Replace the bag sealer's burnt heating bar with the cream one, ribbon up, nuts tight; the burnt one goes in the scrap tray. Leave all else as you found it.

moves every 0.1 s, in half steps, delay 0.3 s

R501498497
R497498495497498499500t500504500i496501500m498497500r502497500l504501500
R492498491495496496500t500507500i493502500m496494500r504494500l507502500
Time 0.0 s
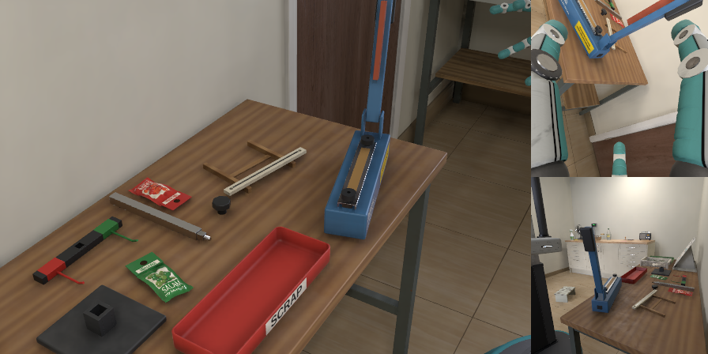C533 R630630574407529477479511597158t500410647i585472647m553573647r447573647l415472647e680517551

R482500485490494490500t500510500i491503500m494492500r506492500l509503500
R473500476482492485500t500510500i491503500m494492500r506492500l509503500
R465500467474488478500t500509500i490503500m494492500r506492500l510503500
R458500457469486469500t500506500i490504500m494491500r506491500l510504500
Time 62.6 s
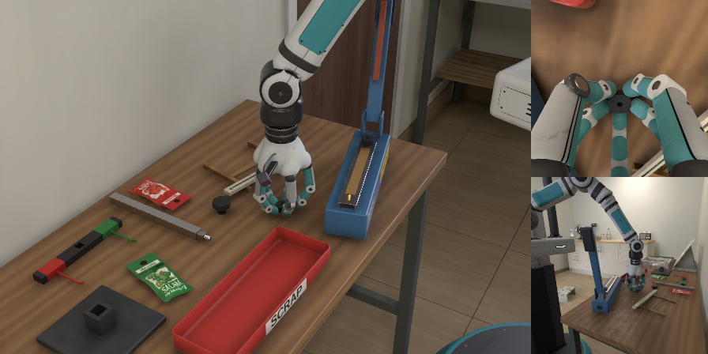C533 R505681500500600500470500596025t500480646i519494646m512516646r487517646l481494646e569538500

R503494501t500499500i501500500m501501501r500501500l499499501
R503484501
R503468501t500500501l500500501
R504450500
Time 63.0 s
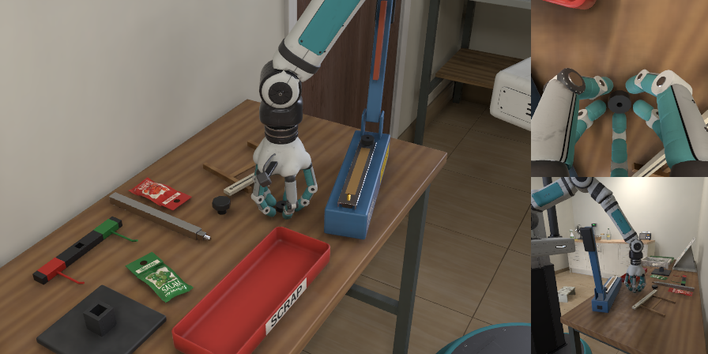C533 R505681500500600500470500595036t500474646i525492646m515521646r484521646l476492646e569538500

R504434500
R512422505503506501500
R525418511504512500500
R540426521509520500500
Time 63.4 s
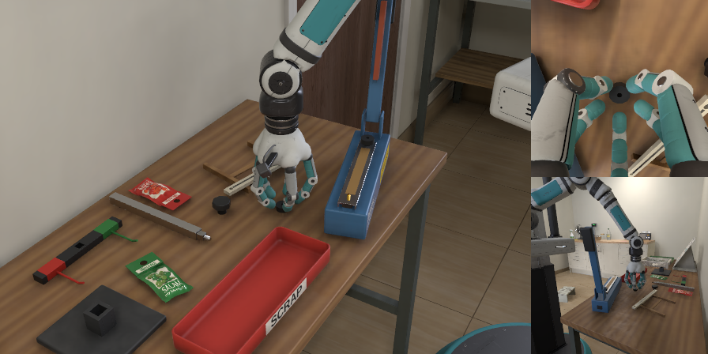C533 R505674501500600500470500595037t500474647i525492646m515521647r484522646l475492647e571534500

R554442531512530500500
R572460542516540500500
R585474549519548501500
R591484552522550502500
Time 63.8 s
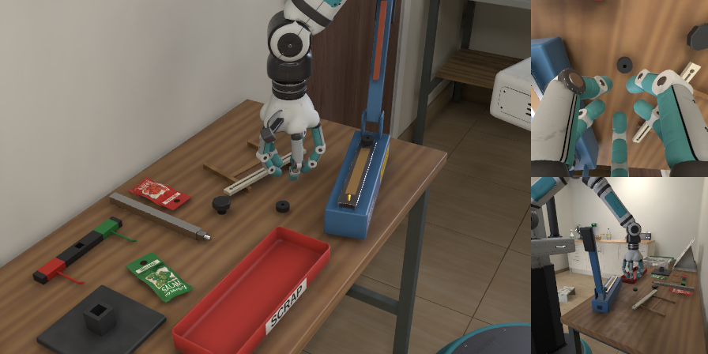C533 R510658503500600503479497598037t500474647i525492646m515521647r484521646l475492647e580521500

R590490555522550502500
R588494554520548503500
R580498552517544502500
R563504543514534501500
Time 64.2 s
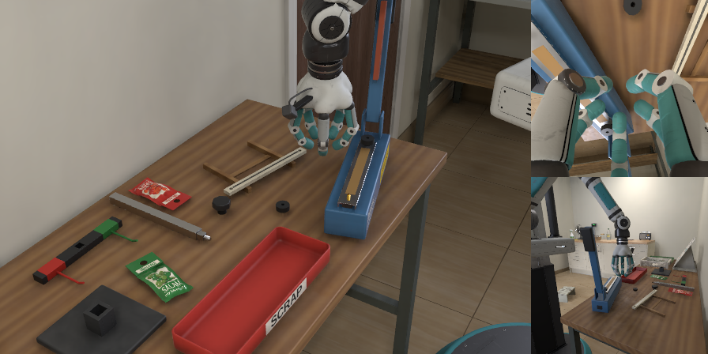C533 R524652512501599514508486599037t500474647i525492646m515521647r484521646l475492647e591511501

R546512534512524500500
R528514526507514501500
R514514517
R507510508502500499500
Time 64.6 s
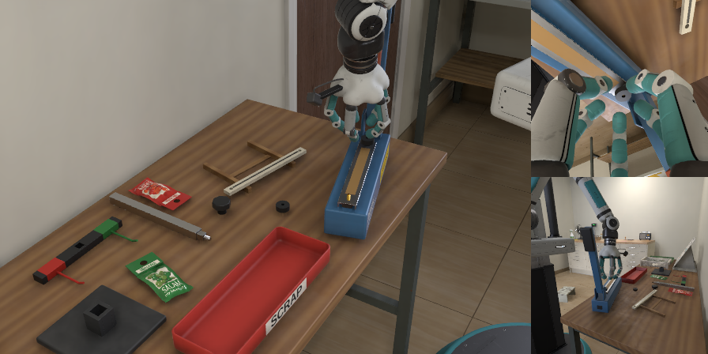C533 R542651524507596526540474588037t500474647i525492646m515521647r484521646l475492647e596507503

hold
hold
hold
R505506504
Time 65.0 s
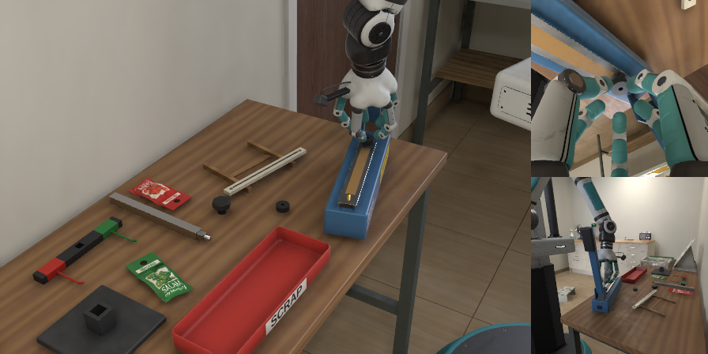C533 R547655529509595529548470582037t500474647i525492646m515521647r484521646l475492647e595508505

R504516507
R505522509
R504524507t500503500i499500500m499499500r501499500l502501500
R506522506t500506500i496501500m497496500r503496500l505502500
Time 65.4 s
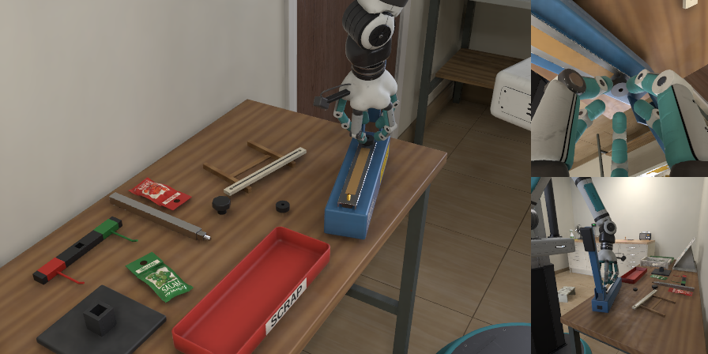C533 R547656529509595530548470582037t500474647i525492646m515521647r484521646l475492647e594509505

R503518505
R502510503t500505500i496501500m497496500r503496500l505502500
R504504503499492498500i496501500m497496500r503496500l504501500
R504502503497458486500t500499500i499500499m499499499r501499499l502500499
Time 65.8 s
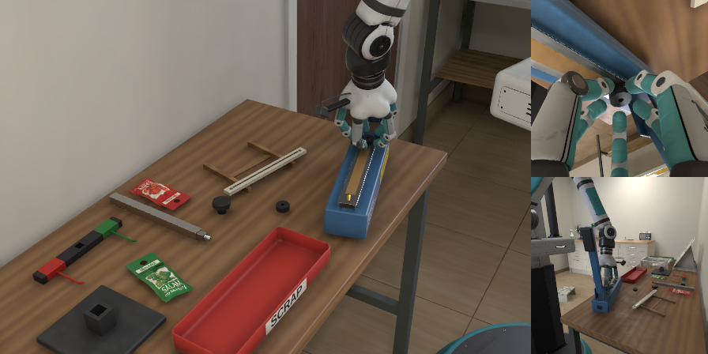C533 R548661531509595530548470582033t500476647i524492646m515520647r485520646l477493647e591512506

R505502502492420474500t500502499i496501498m497495497r503496497l506501497
R504502500492402470500t500505497i492503496m495492495r507493495l510504494
R503500501492400470500t500506497i491503495m494491494r508491494l511504494
R503500501491400468500m495491495r507492495
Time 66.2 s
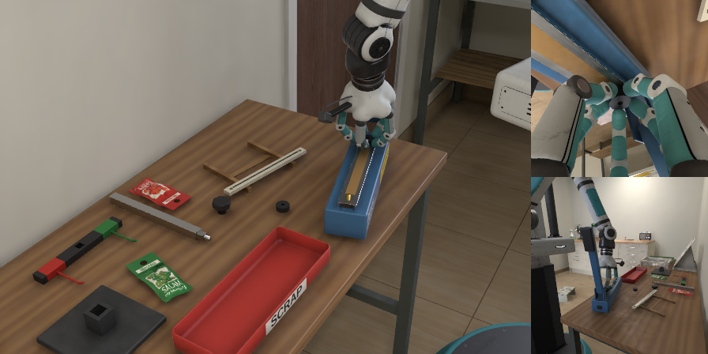C533 R548662531509595529527469591024t500482646i520493646m512517647r487517647l481494647e590512507

R503500501491402468500i494502497
R503500501491402468500i495502498r507494496l510505494
R503498501491402468500t500507497m497492497
R503500501491402468500
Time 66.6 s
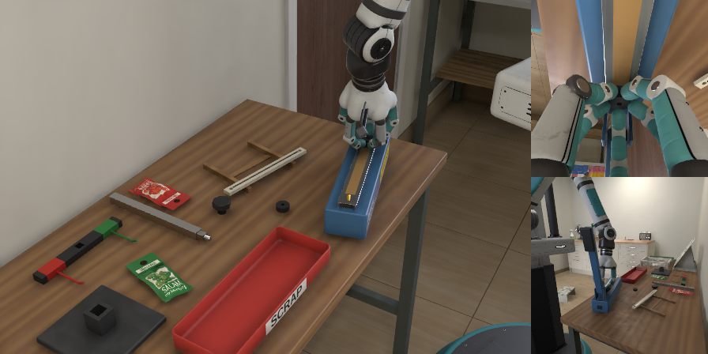C533 R548662531509595530452478585021t500483645i516494644m510516645r487515645l482493647e590512507

R503500501490402469500
R503502501490402469500t500508495i495502497m499494498r507495496
R503502501491402468500t500509495i494502497r507496496l507503496
R503504501491402468500t500508495i495502497m500496499r506497497l504501498
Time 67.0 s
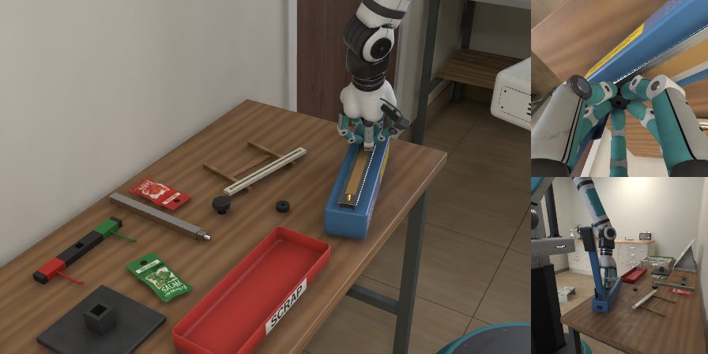C533 R548662531509595530405499530021t500482646i516494644m509515644r487514645l483494646e590512506

R503504501491402468500
R503504501491402468500t500508496i493502496m500496499r507498498l503501499
R504506500491402468500t500504499i493503496m496494497r506495497l506503497
R504506500490402469500
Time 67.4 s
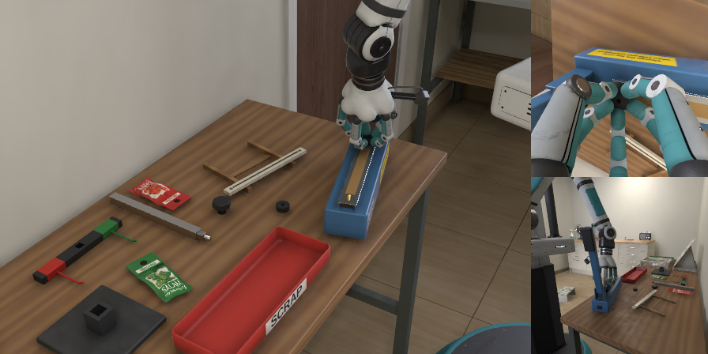C533 R548661531509595530412521458019t500483645i517493645m510514644r488513644l486495644e590512507

R505506502490404469500r504495497
R505506502494432478500t500501499i497502499m498498499r501499499l502503499
R505506502497470490500t500500499i501499501m500500499r500501501l499501501
R504504500t500499499i502499501m501500499r499502500
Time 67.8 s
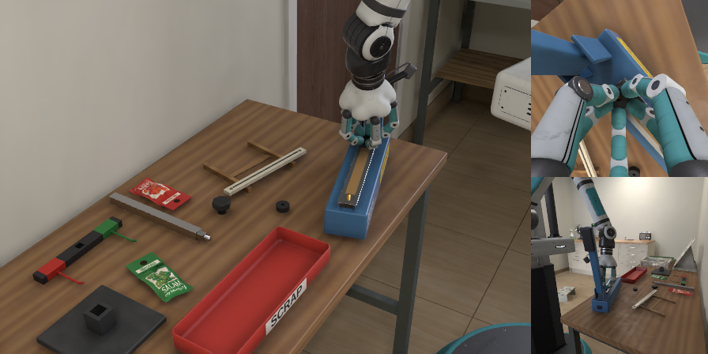C533 R547661531508595530469531410016t500486644i517493645m510514644r490512644l487493643e590512506

R504502500i503499501l498501500
R504500500502532508500t500498500m501500500r499502500l497501501
R503498498506574522500t500498501i505499501m501501500r499503501l496501501
R503496496509596529500t500496500i505498500m502503500r498503500l494499501
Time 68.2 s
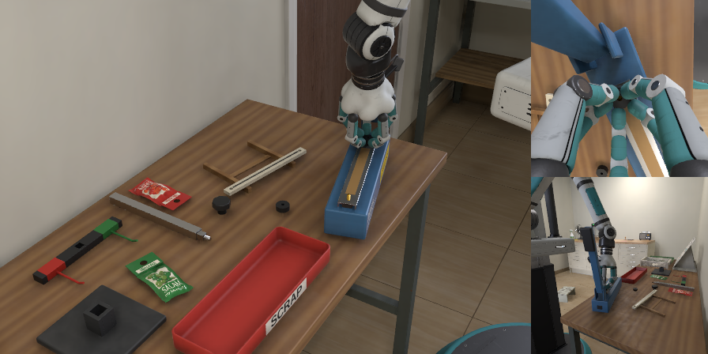C533 R547661531508595530492530405018t500485644i516493644m510515644r489513644l487492643e591512506

R503496498510598531500t500497500i504499500m502502500l494499501
R502498499509598532500t500495501i503499501m502503501r498503501l495499501
R502498499509598532500t500494502i502500502m502503502r498503502l495500502
R503498501508598530500m502503502r498503502l496500502
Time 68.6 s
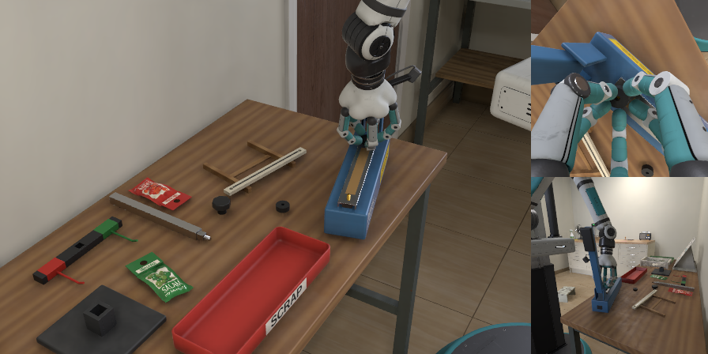C533 R548661531509595530440529426023t500482644i521492645m512516644r488516644l483493644e591512506

R503498501508596530500t500496502i501501501
R503498501509596532500t500498501m501502501r499502501l498500501
R502498499509598532500
R502498499508598530500
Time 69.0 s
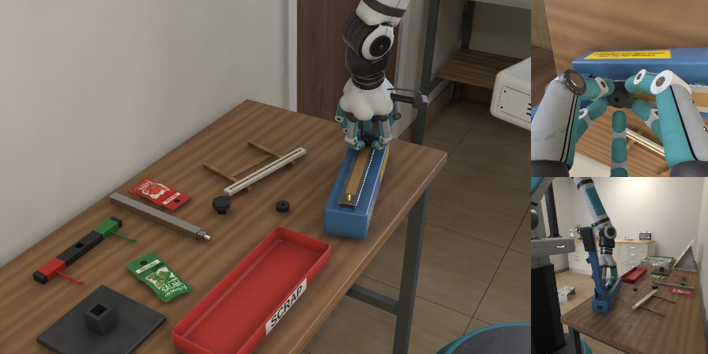C533 R548661531509595530401513489032t500476646i524491647m514520646r486519646l477492646e591512506

R503498501508598530500
R503498501510598531500
R502498499510596531500
R503500498509596532500
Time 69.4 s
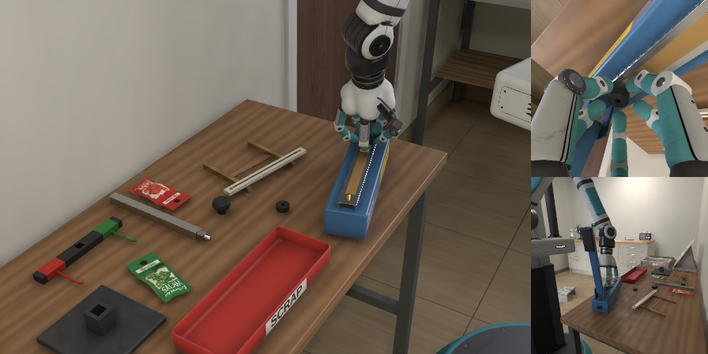C533 R547661531509595529419490558035t500475646i524492647m515521646r485521646l476492646e591512506

R504500500509598532500i499500500m500499500
R504502503508598530500t500504500i496501500m498497500r502497500l503501500
R503506505508596530500t500505500i495502500m497496500r503496500l504501500
R503506505508578526500i495502500m497496500l504501500
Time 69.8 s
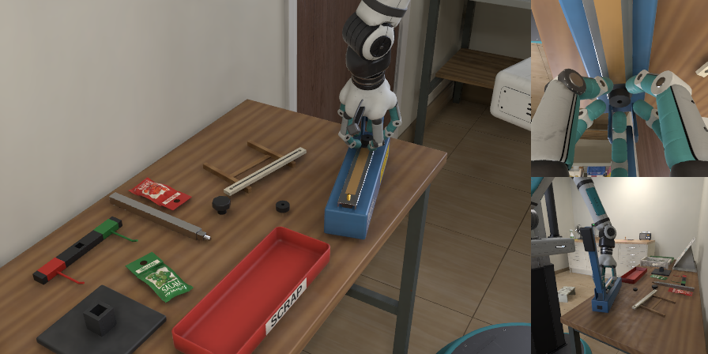C533 R548661531509595530483472594035t500474646i524492647m515521647r485521646l476492646e591512506

R504504503505540513500t500503501i496501500m497496500r503496500l504501500
Rt500501500i496501498m498497498r502497498l503501498
R503502501500500500500t500502499i492503496m496494496r505494496l507502497
Rt500505496i488504493m493490493r507490493l510503494
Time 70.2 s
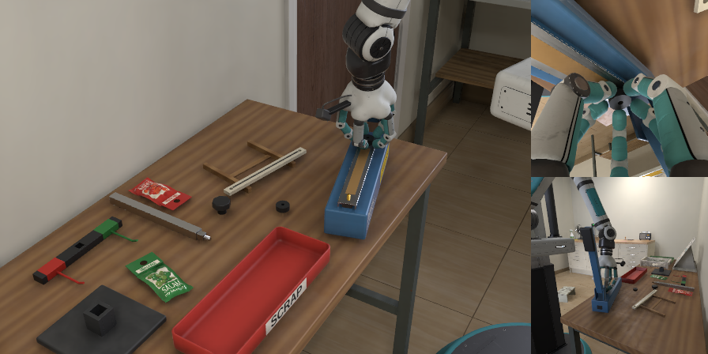C533 R548662531509595530543470585026t500481645i520494647m512518647r487518647l479493646e590512507

R503500501t500505497r506491494l509503495
R503500501499480494500m494491495r506492495l508503496
R503500501495442482500t500503499i492503496m495493497r505494497l506502498
R503500501492414473500i493503497m497494497r505495497l505502498
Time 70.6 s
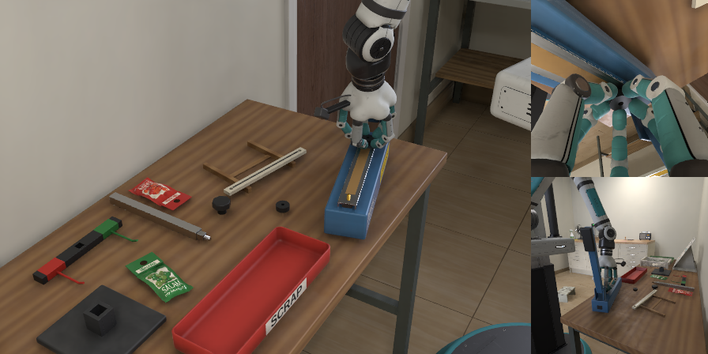C533 R548662531509595529548470582021t500483644i518494646m511516645r489516645l482494645e590512507

R503500501492402470500i493502496m497493496r506495496l507503496
R504500500492400470500t500505498i491503496m496491496r508493495l509504495
R504500500491400468500i491502496m497491496
R503500501491402468500t500505497i492502496l510505494
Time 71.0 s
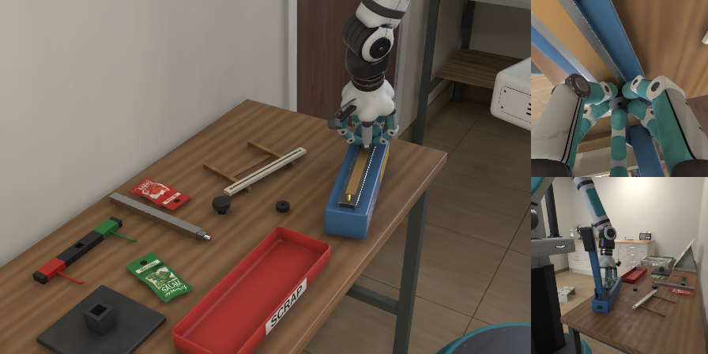C533 R548662531509595529502470595022t500482645i517495645m510516645r487515646l482493646e590512507

R503500501491402468500i492501496m498491496r508494495
R503500501491400468500
R503502501491400468500t500506497i492501497m499492497r509496496l510505494
R503502501491400468500
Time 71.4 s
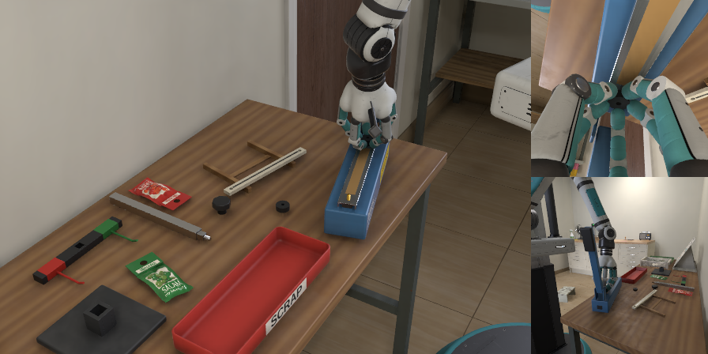C533 R548662531508595530432483572021t500482645i517495645m509515645r487514645l481493646e590512506

R504502500491400468500m500494498r508497497l507502497
R504504500491400468500i493502497m501496499r506499498l503499499
R503504501490402466500i492502496m500496499r507499498l504499499
R503506501492402465500t500508496i490503495m500496499r508498498l505500498
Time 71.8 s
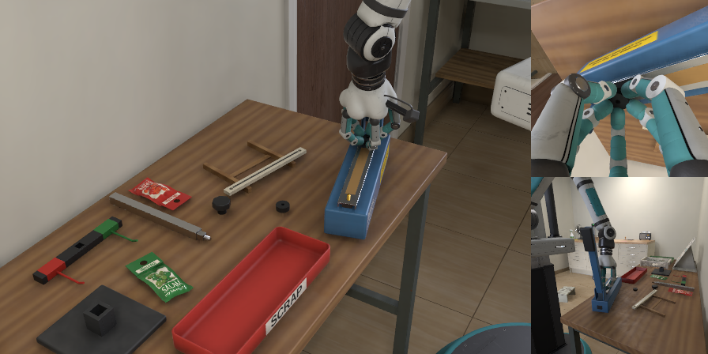C533 R548662531508595530400506507019t500481646i517493645m509513644r488513644l484496644e590512506

R505506502491400468500
R505506502491400468500t500504498i489504494m495495497r506495497l505503497
R505506502491400468500
R505506502492406470500t500501499i490503495m496496497r504497498l503503498
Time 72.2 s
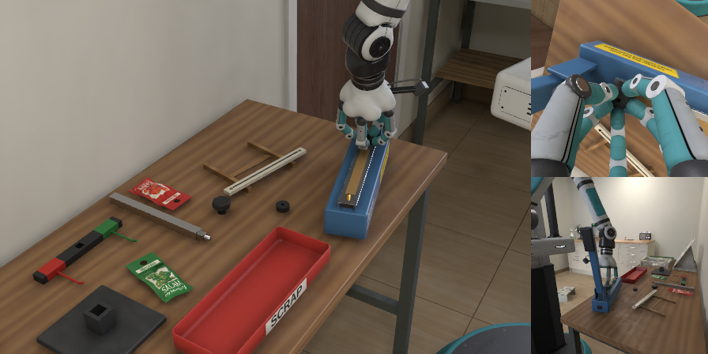C533 R547661531509595530426526439016t500485643i519493647m510513644r488512644l485494644e590512506

R505506502494442481500t500501500i496500498m499498499r502500500l501502500
R505504502497478490500t500500499i499499500m501500500r500502501l499501501
R505502502t500499500i500499500l498501501
R504500500500506500500m501500500r500503501
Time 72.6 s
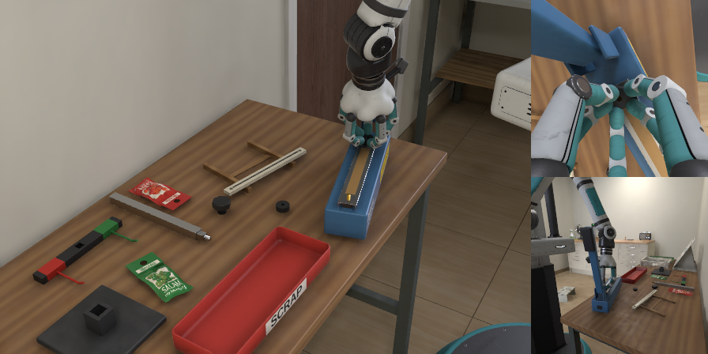C533 R547661531508595530487531406016t500485644i520495647m510513644r488510643l487492642e591512506

R504498500504542511500t500498500i500499499l497501501
R503496498508580526500t500497500i503498499m503502500r499504500l495500501
R503498498509596532500t500497500r498504500l494499501
R502498499509598532500t500497501m502503500
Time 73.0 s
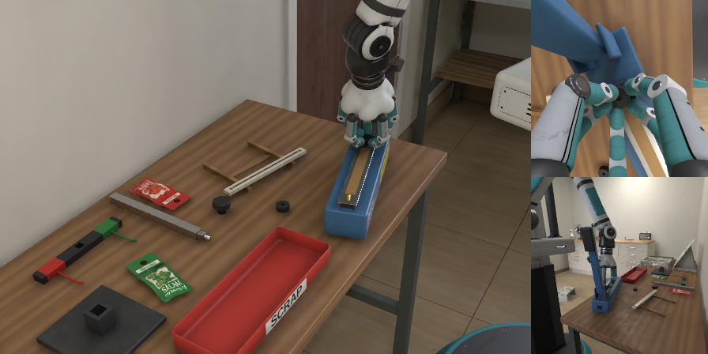C533 R547661531509595530485531406018t500484644i521493647m511514645r487512644l486493643e591512506

R502498499508598530500t500495502i502499500m502504501r498504501l496500502
R502498499508598530500t500495502m502504502r499504502l496500502
R503498501508598530500t500495502i501500500r499504502
R503498501509598529500m501502501l497500501
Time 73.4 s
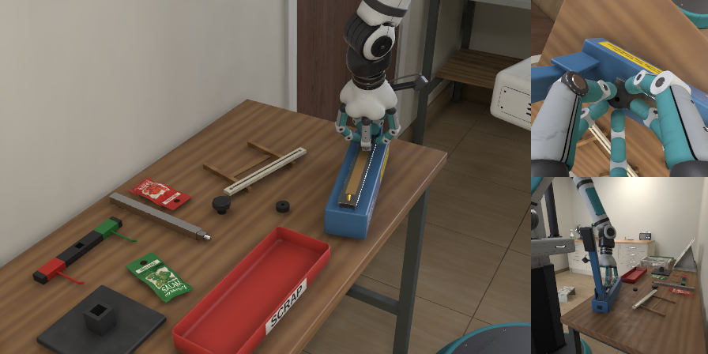C533 R548661531508595530428526435025t500481644i523492646m513516644r486516644l481492644e591512506

R503498501510598531500t500498501
R502498499509596532500m500501500
R502498499509596532500
R503498501508598530500
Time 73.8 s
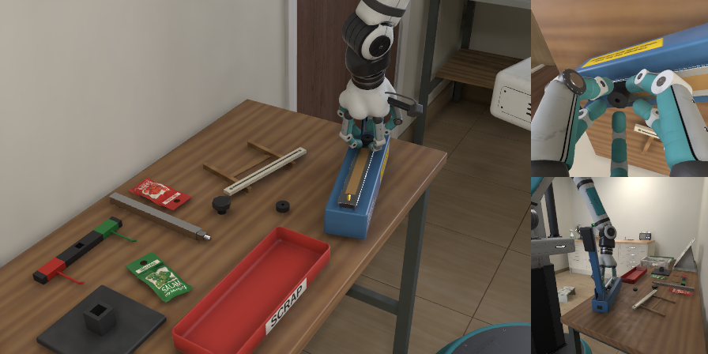C533 R548661531509595530401506513034t500475646i525492646m515520646r485520646l477492646e591512506

R503498501508598530500
R503498501509598532500
R502498499509596532500
R503500498509596532500t500502500i499501500m500499500r501500500
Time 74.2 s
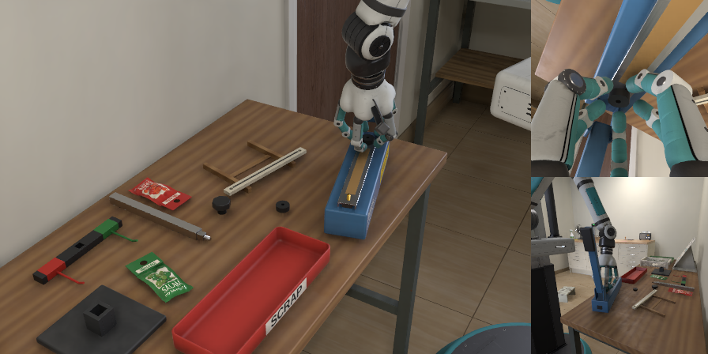C533 R548661531509595530436483575035t500474646i525492646m515520646r485520646l476492646e591512506

R504504503509598529500t500505500i496502500m498497500r503497500l503501500
R505508504509596529500
R502506503506568522500t500505500i495501500m497497500r503496500l504501500
Ri495501500m497497500r502496500l504501500
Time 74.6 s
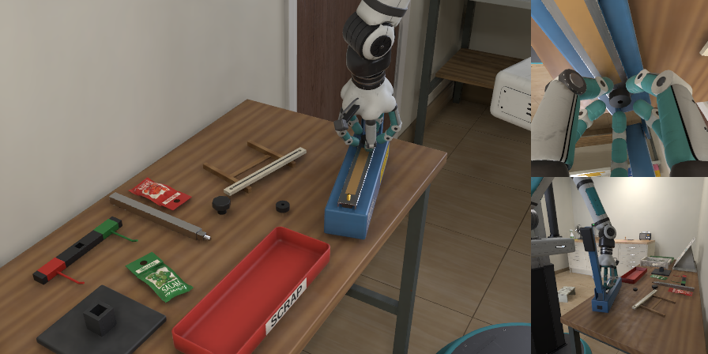C533 R548661531508595530508470595034t500475647i524492647m515520646r485520646l476492646e591512506

R503502501498474492500t500497501m498497500
R504502503494428478500t500499500i498501499m499498499r501498499l501500499
R504502503492404470500t500503498i494502496m497494496r505495496l505501497
R503500501491400468500t500506497i490503494m495491494r509492494l509503495
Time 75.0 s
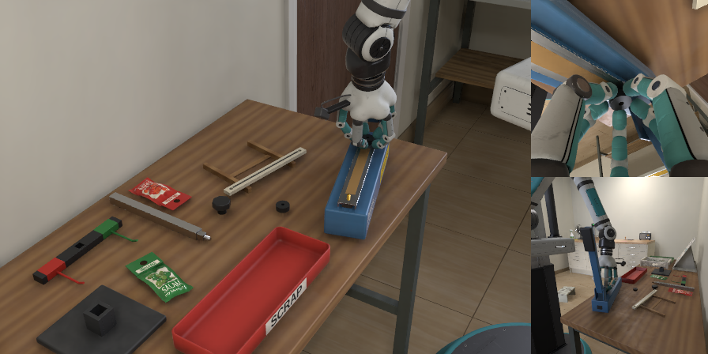C533 R548662531509595529545470584024t500482646i519494647m512517647r488517647l480494646e590512507

R503500501491400468500t500507497m495491495r509492494
R503500501492400470500i491502496l509504495
R503500501492402470500i492501496m496493496r509493494
R503500501491402468500m497493497r510493494
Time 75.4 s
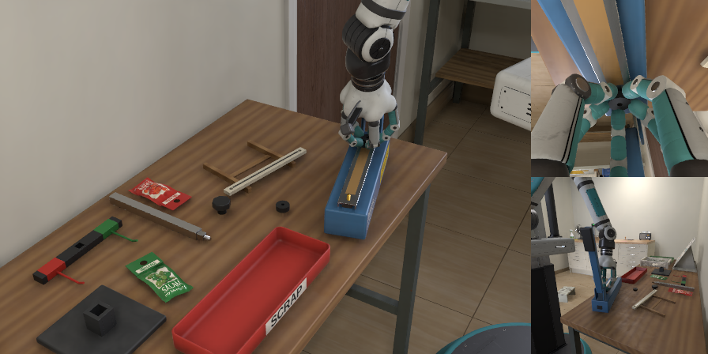C533 R548662531509595530475473593022t500483645i517495645m511516645r487515646l481493645e590513507

R503500501491402468500
R503500501491402468500
R503500501491402468500i492501497m498495498r510494495l509505495
R503500501491402468500
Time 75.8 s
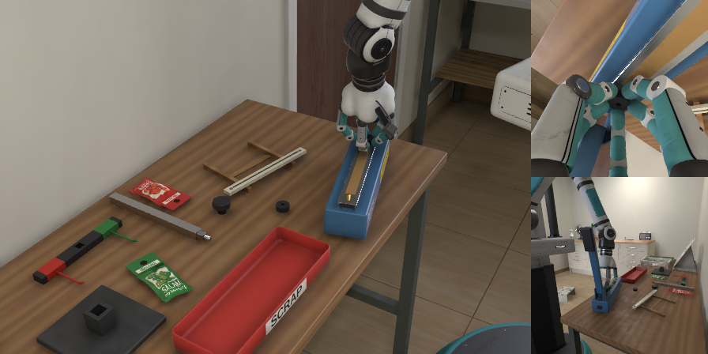C533 R548662531508595530420488559021t500482645i517494645m510515644r487514646l481493646e590512507

R503502501491402468500
R503502501491402468500t500509495i491501496m498497500r509496496l507504496
R503502501491402468500
R503502501491402468500
